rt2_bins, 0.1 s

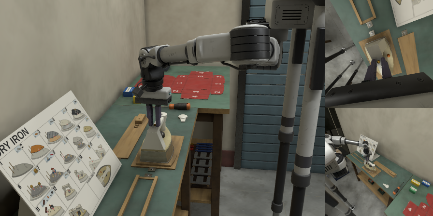R 593 131 939, 0 0 -100, 99 -15 0, 15. Base. Camera 361 1178 1399, 18 -92 -36, -98 -18 -3

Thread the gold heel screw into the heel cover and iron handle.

0 128 128 128 128 128 134 240 128 128 128
